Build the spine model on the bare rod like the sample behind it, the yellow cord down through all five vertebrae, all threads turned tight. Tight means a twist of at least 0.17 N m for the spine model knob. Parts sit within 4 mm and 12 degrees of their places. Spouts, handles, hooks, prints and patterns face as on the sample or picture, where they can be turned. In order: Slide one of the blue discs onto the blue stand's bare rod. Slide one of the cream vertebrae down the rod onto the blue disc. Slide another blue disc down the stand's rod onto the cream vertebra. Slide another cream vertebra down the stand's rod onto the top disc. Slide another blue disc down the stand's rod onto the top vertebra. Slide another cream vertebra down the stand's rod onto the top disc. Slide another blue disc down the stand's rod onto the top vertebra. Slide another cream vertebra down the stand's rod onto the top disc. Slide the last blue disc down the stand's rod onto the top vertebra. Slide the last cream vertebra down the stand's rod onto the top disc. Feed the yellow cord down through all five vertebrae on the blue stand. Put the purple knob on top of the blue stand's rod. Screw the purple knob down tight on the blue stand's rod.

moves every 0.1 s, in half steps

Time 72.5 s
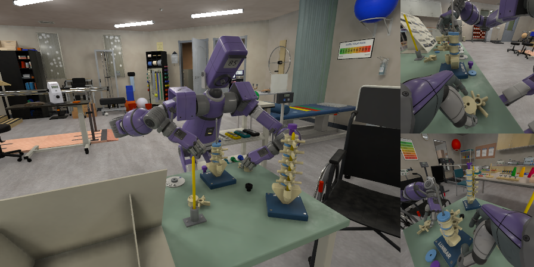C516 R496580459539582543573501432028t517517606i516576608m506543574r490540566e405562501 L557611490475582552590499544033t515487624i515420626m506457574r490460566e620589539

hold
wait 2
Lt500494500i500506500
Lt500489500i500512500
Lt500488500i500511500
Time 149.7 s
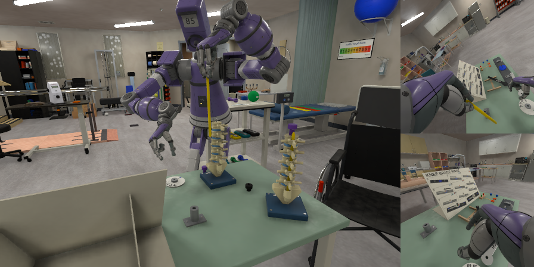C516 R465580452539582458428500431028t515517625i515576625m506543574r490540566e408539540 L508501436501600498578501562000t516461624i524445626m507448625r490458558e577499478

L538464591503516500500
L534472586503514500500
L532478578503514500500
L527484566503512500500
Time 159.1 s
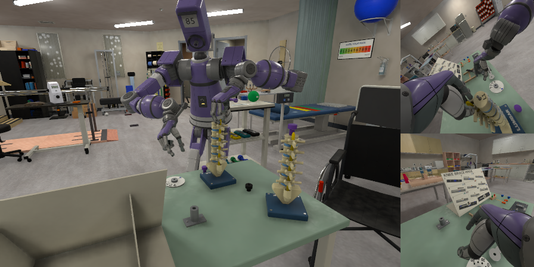C516 R478578455546582467441500419028t515517625i515576625m506543574r490540566e410538538 L520548462497600497587504549014t515468625i524439626m506438626r490460566e610513505

R593536513499464498500e530512483
R591538512499464498500e534516481
R586534505500468500500e537512476
R581530499500470500500e540506473
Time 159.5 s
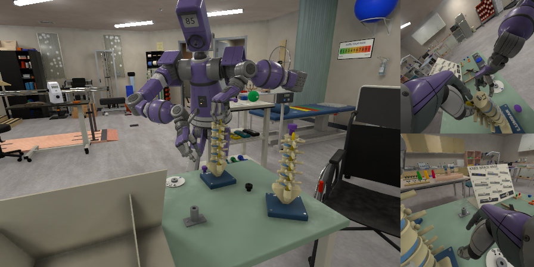C516 R497585457553582479463500407028t515517625i515576625m506543574r490540566e417540534 L520548462498600497587504549014t515468625i524439626m506438626r490460566e610513505

R564524495500476500500
R546514492500482500500
R525506492
R512502492
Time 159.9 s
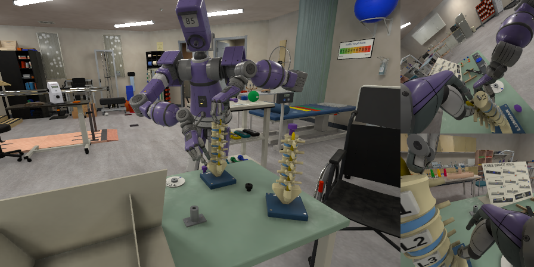C516 R506588456555582484473500404028t515517625i515576625m506543574r490540566e423541529 L520548462497600497587504549014t515468625i524439626m506438626r490460566e610513505

R508500494
R505500493
R505500493
R503500495
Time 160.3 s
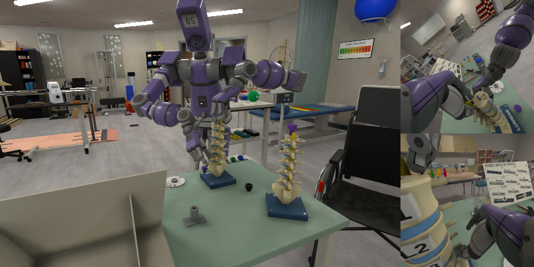C516 R507588455555582484472500404028t515517625i515576625m506543574r490540566e425541529 L520548462497600497587504549014t515468625i524439626m506438626r490460566e610513505

hold
R503500497
hold
hold
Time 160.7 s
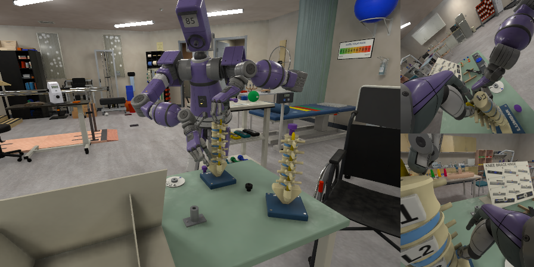C516 R507588454555582484472500404029t515517625i515576625m506543574r490540566e425541528 L520548462497600497587504549014t515468625i524439626m506438626r490460566e610513505

R499500498
hold
R496498501 L500498500t500502500i500498500m500498500
R484496509 L500482500t500507500i500492500m500493500
R468494514 L498464501t500508500m500492500
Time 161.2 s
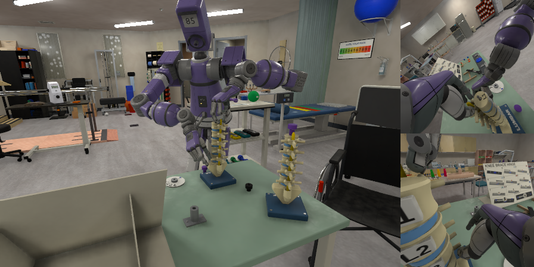C516 R506588455555582484472500404029t515517625i515576625m506543574r490540566e424541529 L520547462497600497587504549019t515470625i524436626m506436626r490460566e610513505

R443488520500504500500e450486524 L493450504500498500500
R423480524500508500500e436480533 L485446507500494500500
R410476530500512500500e428480545 L464466523500492500500
R406478538502514499500e429486555 L444496540502492499500
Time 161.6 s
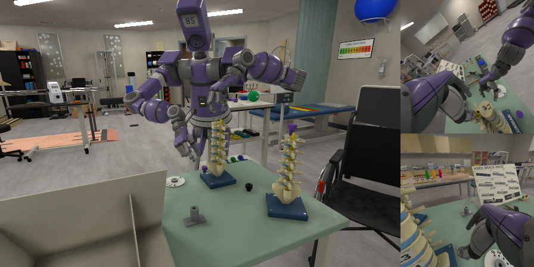C516 R491584459554582481467500405029t515517625i515576625m506543574r490540566e412538536 L517537464497600497585504552030t515476625i524431626m506430626r490460566e606513501

R412482541502514499500e434486559 L434528549502490499500
R420484539500512500500e443484556 L431548551502488499500
R435488532500510500500e456484548 L435566550502486499500
R453492522500508500500e470488536 L444578548502486499500
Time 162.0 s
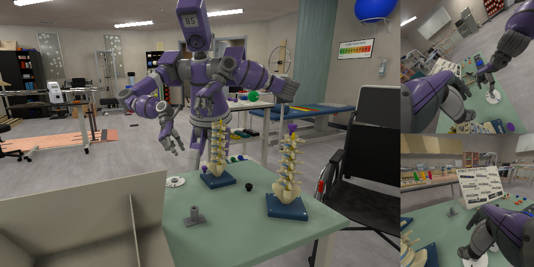C516 R475581467552582476459500409029t515517625i515576625m506543574r490540566e400535547 L503546475499600498581502559031t515476625i524431626m506430626r490460566e595522493

R476496512 L458590543500488500500
R493498504 L471594540500488500500
L486602533500488500500
L499604524500488500500e506546535
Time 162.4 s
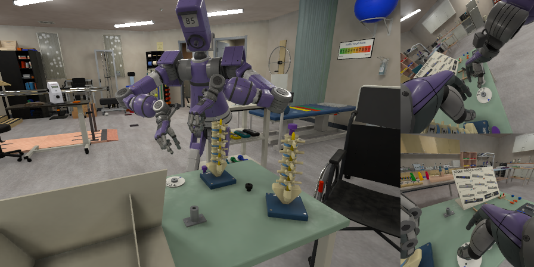C516 R471580469552582475457500410029t515517625i515576625m506543574r490540566e398534550 L497565483499600498575502566031t515476625i524431626m506430626r490460566e589535496

L513606515502488499500e524534540
L525604508503488500500e528526545
L528598502500488500500e529520543
L528592499500488500500
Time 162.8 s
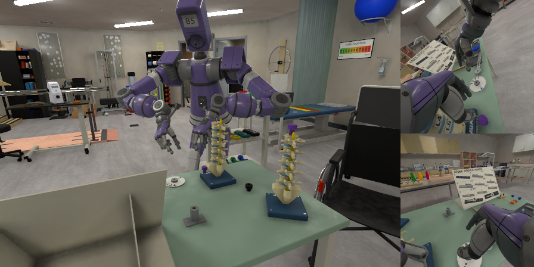C516 R472580469552582475457500410029t515517625i515576625m506543574r490540566e398534550 L501587485500600499569501572031t515476625i524431626m506430626r490460566e594541505

L520570499500490500500
L512552498502494499500
L503526497
L500510500
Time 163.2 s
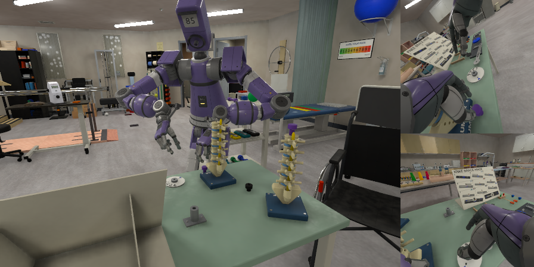C516 R472580469552582475457500410029t515517625i515576625m506543574r490540566e398534550 L503598485500600500565500576031t515476625i524431626m506430626r490460566e595544509

hold
hold
hold
L500514500
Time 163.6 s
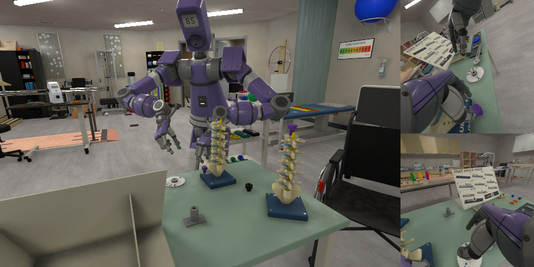C516 R472580469552582475457500410029t515517625i515576625m506543574r490540566e398534550 L503599485500600500565500576031t515476625i524431626m506430626r490460566e595544509

L502530499500498500500
L501538502501498502500
L501538502
L501534502
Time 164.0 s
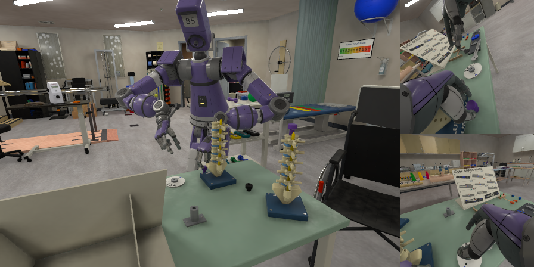C516 R472580469552582475457500410029t515517625i515576625m506543574r490540566e398534550 L504606485500600500565500576031t515476625i524431626m506430626r490460566e595546511

L500526500
L500516500
hold
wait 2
Lt500493500i500507500m500507500
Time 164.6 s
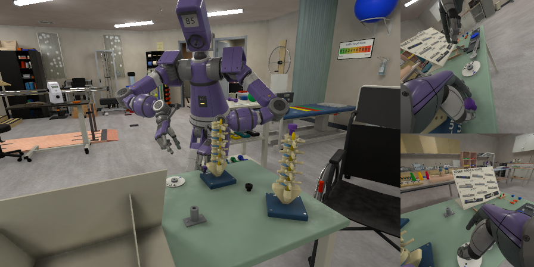C516 R472580469552582475457500410029t515517625i515576625m506543574r490540566e398534550 L504609485500600500565500576031t515476625i524431626m506430626r490460566e594548512

Lt500488500m500512500
Lt500494500i500507500m500506500
Lt500498499i500503499m500502499
Lt501493497i499504498m500503497r500500499
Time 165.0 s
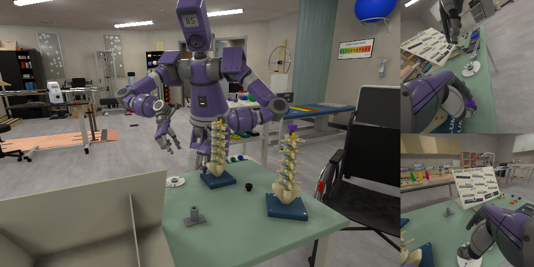C516 R472580469552582475457500410029t515517625i515576625m506543574r490540566e398534550 L504609485500600500565500576022t515473625i524436626m506436627r490460566e594548512

Lt501487496i499505498m500505497r500500497
Lt501486496i499505498m500506497
Li499506499r500500497
Lr500500497
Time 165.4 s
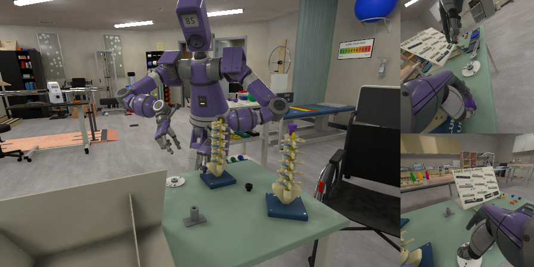C516 R472580469552582475457500410029t515517625i515576625m506543574r490540566e398534550 L504609485500600500565500576020t515471624i524436625m506436625r490460563e594548512

Lt501488497
Li499506498r500500497
L500490500
L500470500r500499497
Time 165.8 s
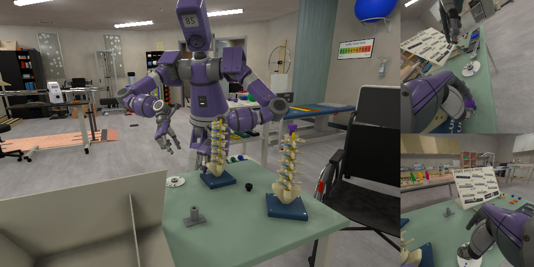C516 R472580469552582475457500410029t515517625i515576625m506543574r490540566e398534550 L504609485500600500565500576020t515471624i524437626m506436625r490460559e594548512

L498454501500494500500
L497444500500482500500e492496488
L494436502500472500500r500499499e481508487
L490430503500464500500e468518488
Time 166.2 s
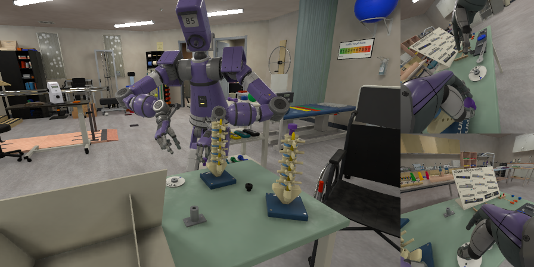C516 R472580469552582475457500410029t515517625i515576625m506543574r490540566e398534550 L503597485499600500556500583020t515471624i524437626m506436625r490458557e593547510

L487424506500462500500e453526485
L484420506500460500500r500499499e438528479
L484424506502460499500
L483422504500460500500
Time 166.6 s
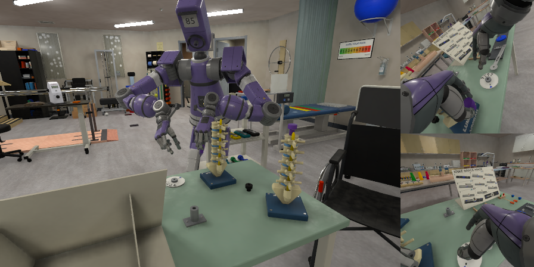C516 R472580469552582475457500410029t515517625i515576625m506543574r490540566e398534550 L500581486499600500530500595020t515471624i524437626m506436625r490457556e582552506

L478430505500468500500e424490444
L482450507500478500500e453420401
L494466502500484497500e473380389
L503476497502484499500e478388416
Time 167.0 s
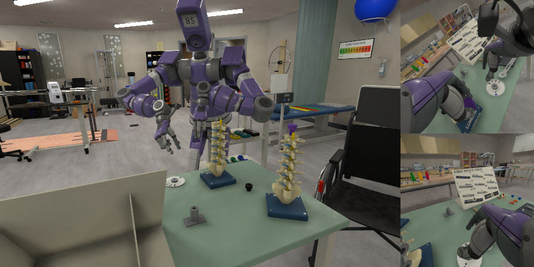C516 R471580469552582475457500410029t515517625i515576625m506543574r490540566e398534550 L497570487499600499512501599020t515471624i524437626m506436625r490457556e571540490

L499476498502484499500e474406438
L496472501502486499500e467412449
R500500500 L491458502502480499500e450390448
L488440502503470500500e434362451
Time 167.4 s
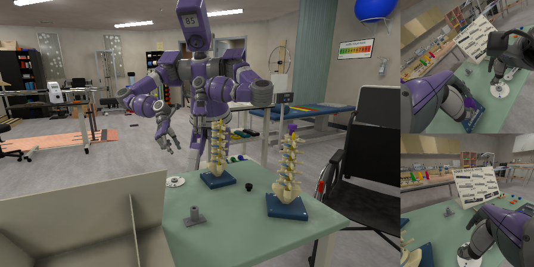C516 R472580469552582476457500410029t515517625i515576625m506543574r490540566e398534550 L497564488499600500500500600020t515471624i524437626m506436625r490457556e563520478

L487422500502462499500e430354465
L488418502502458499500e436366484
L490418501502460499500e452384496
L492420499500460500500e464394504
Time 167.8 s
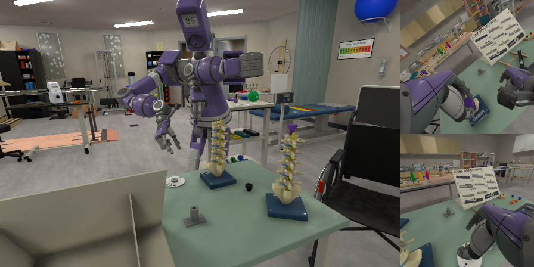C516 R472580469552582475457500410029t515517625i515576625m506543574r490540566e398534550 L495548488499600500472500596020t515471624i524437626m506436625r490457556e551493473

L501422492500460500500e478404514
L510424484502460499500e500408518
L529442473502460499500e525420520
L548466461500462500500e546436524
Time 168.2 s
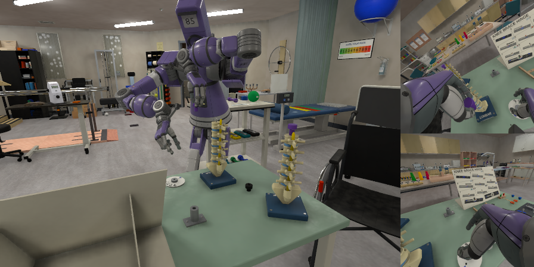C516 R472580469552582475457500410029t515517625i515576625m506543574r490540566e398534550 L497533484500600500446500584020t515471624i524437626m506436625r490457556e550474477

L560488454500462500500e556448523
L563504454500460500500e552460521
L562516455502460499500e542470519
L557520456500462500500e537474519
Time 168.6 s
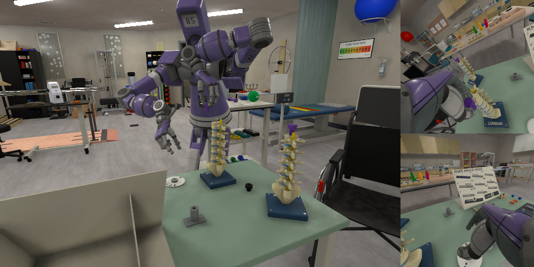C516 R472580469552582476457500410029t515517625i515576625m506543574r490540566e398534550 L510533475499600500424500565020t515471624i524437626m506436625r490457556e561465481

L547516463500470500500e523476517
L532516473500478500500e512490508
L517510483499488498500
hold
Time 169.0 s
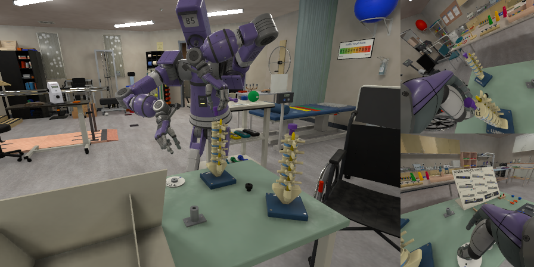C516 R472580469552582475457500410029t515517625i515576625m506543574r490540566e398534550 L517536469499600500414499551020t515471624i524437626m506436625r490457556e565463483

L502502499
L500500500500500500500
Lm500505498
L500500500
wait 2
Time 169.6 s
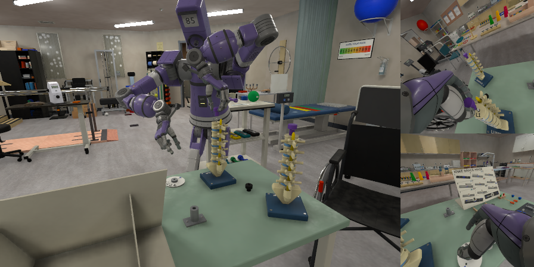C516 R472580469552582475457500410029t515517625i515576625m506543574r490540566e398534550 L517536469500600500414500551020t515471624i524437626m507436625r490457556e565463483

L499508498
L496516498
L497520500
L500518500
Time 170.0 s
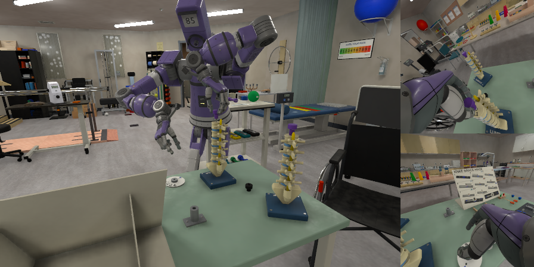C516 R472580469552582475457500410029t515517625i515576625m506543574r490540566e398534550 L517539468500600500414500551020t515471624i524437626m507436625r490457556e564464482

L501518502
L500516500
L498510501
hold
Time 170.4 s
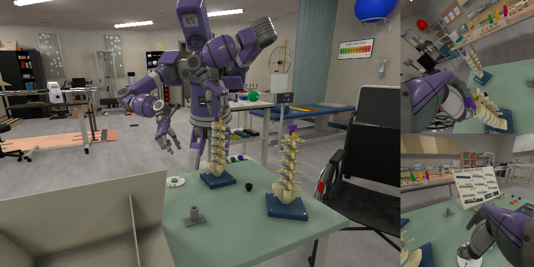C516 R472580469552582475457500410029t515517625i515576625m506543574r490540566e398534550 L517542468500600499414500551020t515471624i524436626m507435625r490457556e563466482

hold
hold
L500500500502526499500t501484495i499509497m499508497
L500500500500556500500t502483495
L500500500500584500500e557498517
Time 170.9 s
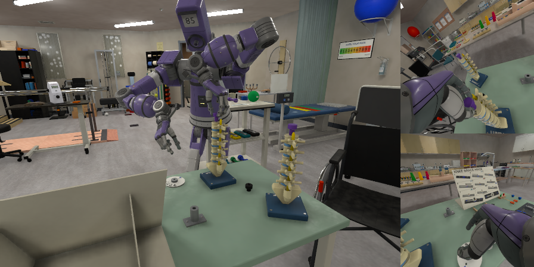C516 R472580469552582475457500410029t515517625i515576625m506543574r490540566e398534550 L517542468500600500425500566019t515471624i524437625m506436625r490457556e566466482

L500500500500600500500
L498500501500610500500e607534530
L500500500500612500500
L500500500500610500500e627574550
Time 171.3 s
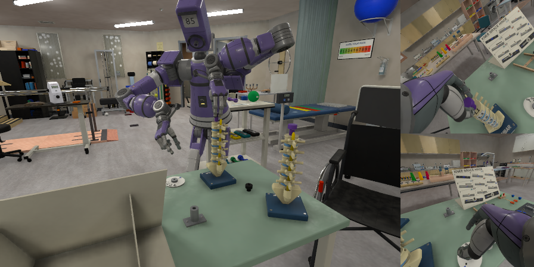C516 R472580469552582476457500410029t515517625i515576625m506543574r490540566e398534550 L517542469500600500491500600019t515471624i524437625m506436625r490457556e587471488

L500500500500608500500
L500500500500606500500
L500500500498602501500
L500500500498594501500
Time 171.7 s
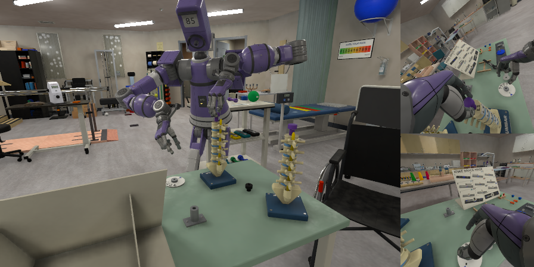C516 R472580469552582475457500410029t515517625i515576625m506543574r490540566e398534550 L517542469501600500562500579019t515471624i524437625m506436625r490457556e606484500

L500500500500590500500e521512524
L499500498500586500500
L499500498500586500500e495512488
Re500506500 L500500500498588501500e485528476
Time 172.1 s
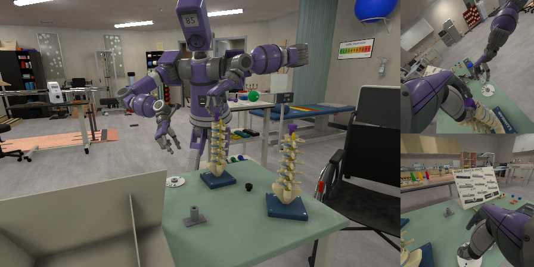C516 R472580469552582475457500410029t515517625i515576625m506543574r490540566e398534550 L517542468500600500596500528019t516471624i524437625m506436625r490457556e608487502

L498500501500598500500
L498500501500606500500t500482495m500507498
L498500501500610500500
L498500501500612500500
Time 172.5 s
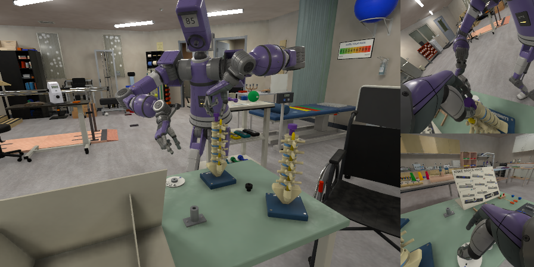C516 R472580469552582475457500410029t515517625i515576625m506543574r490540566e398534550 L517542468500600500590500457019t516471624i524437625m506436626r490457556e600490493

L498500501499612498500
L498500501499612498500e414494445
L498500501499614498500
L498500501500614497500e410486459
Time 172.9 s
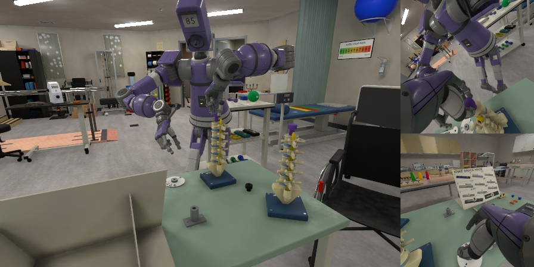C516 R472580468552582475457500410029t515517625i515576625m506543574r490540566e398534550 L517542468499600500533500406019t516471624i525437625m506436626r490457556e583489482

L498500501500614497500e415482468
L498500501497612497500
L497500503497602497500e436468486
L498500501497586497500e448456494
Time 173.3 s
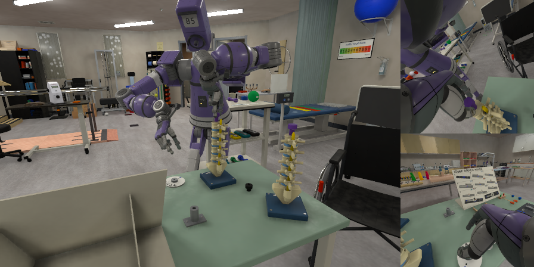C516 R472580468552582476457500410029t515517625i515576625m506543574r490540566e398534550 L517542468499600500457500410019t516471625i525437625m506436626r490457556e568485477

L498500501499556498500e465464499
L498500501499526498500
hold
Lt498483494i498510497
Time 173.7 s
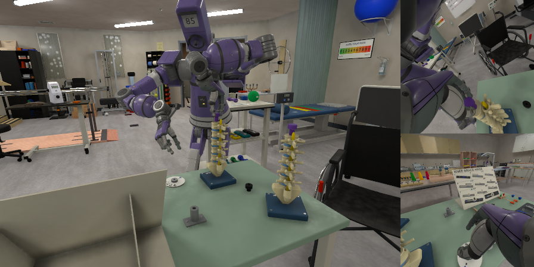C516 R472580469552582476457500410029t515517625i515576625m506543574r490540566e398534550 L517542468499600500436500423019t517470624i525436625m506436626r490457556e564481477

hold
Lt499492498i499504499m500503499
Lt501500500i500499500m500500501
L500498503t500501500m500499500
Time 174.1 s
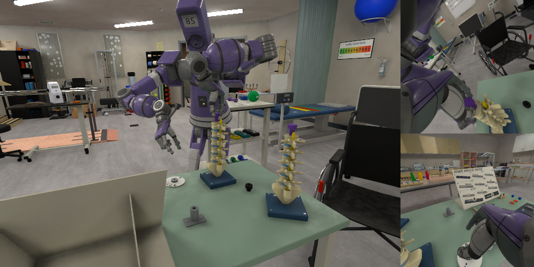C516 R472580469552582475457500410029t515517625i515576625m506543574r490540566e398534550 L516542468499600500436500423022t517472625i525435625m506435626r490457556e564481477

Lt500502500i500499500m500498500
Lt499502500i500498500m500498499
Lt499503500i500497500m500497500
L500500500t499505500i499494500m500494500r500502504
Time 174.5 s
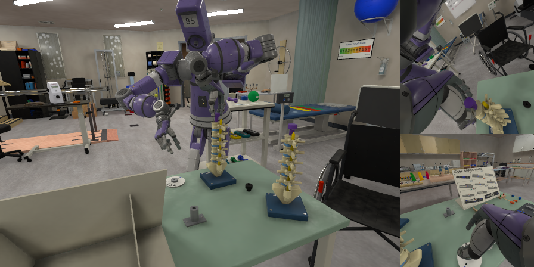C516 R472580469552582475457500410029t515517625i515576625m506543574r490540566e398534550 L516542469499600500436499423027t517475625i525432625m506432626r490457556e564481477

Lt499504500i499496500m500495500r500503506
Lt499502500r500502508
hold
Lt499500500r500500504
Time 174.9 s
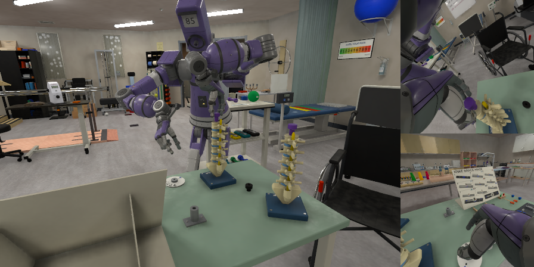C516 R472580469552582475457500410029t515517625i515576625m506543574r490540566e398534550 L516542469499600500436499423034t516478625i524429625m506428626r490460564e564481477

Lm500501500
L500498500500484500500
L500498500500458500500
L502500499500428500500e532504507
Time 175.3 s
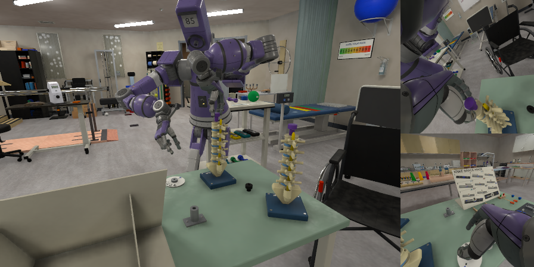C516 R472580469552582475457500410029t515517625i515576625m506543574r490540566e398534550 L516542469500600500452499412034t515478625i524429625m506429626r490460566e565481477

L502502499500404500500
L502500499500394500500e568504521
L501500502501388502500
L500498500501388502500e586504537
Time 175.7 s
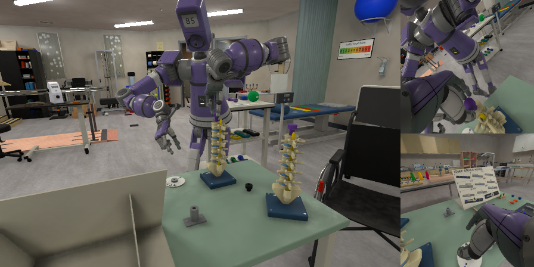C516 R472580469552582476457500410029t515517625i515576625m506543574r490540566e398534550 L516542469500600500527499404034t515478625i524429625m506429626r490460566e578483480

L500500500501390502500
L500500500500392500500e584500549
L501500502500390500500
L501498502498390501500
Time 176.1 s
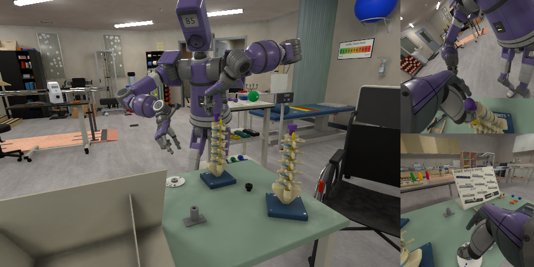C516 R472580469552582475457500410029t515517625i515576625m506543574r490540566e398534550 L517542468501600500588499452034t515478625i524429625m506429626r490460566e595483490

Re500502500 L501500502498390501500e570504561
L500500500500396503500
L498498501500404503500
L498498501501414502500e528516526
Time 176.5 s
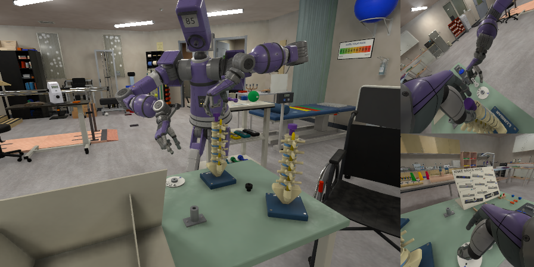C516 R472580469552582475457500410029t515517625i515576625m506543574r490540566e398534550 L517542469500600500598500521034t515478625i524429625m506429626r490460566e607484501

L498500501500414500500e516524513
Re499496498 L500502500500414500500
L500498500498410501500e490506485
L499496498498406501500
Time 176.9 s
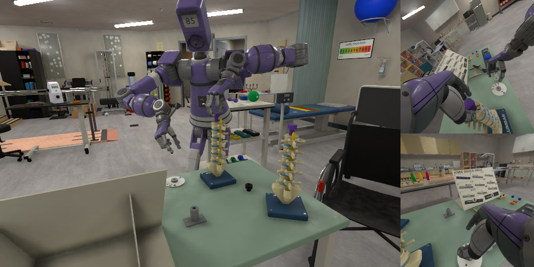C516 R472580469552582475457500410029t515517625i515576625m506543574r490540566e398534550 L517542469500600500567500575034t515478625i524429625m506429626r490460566e608486502

L499506498501398502500
L497496497500394500500
L499500498500390500500e398450429
L499500498500390500500
